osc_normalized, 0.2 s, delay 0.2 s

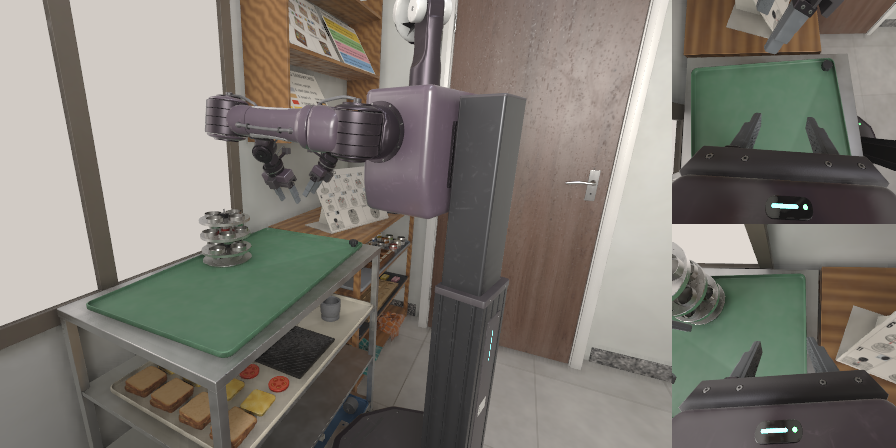R 628 -181 214, 49 21 -85, 38 -92 -1, 64. L 575 -31 216, 6 -52 -85, -99 -12 0, 64. Base. Camera -367 757 464, 65 -71 -27, -74 -67 1

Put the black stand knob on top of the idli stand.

[0.003, 0.031, 0.003, -0.009, -0.001, 0.000, -0.17, 0.003, 0.031, -0.001, -0.005, -0.001, 0.000, -0.16, 0.019, -0.050, -0.072]
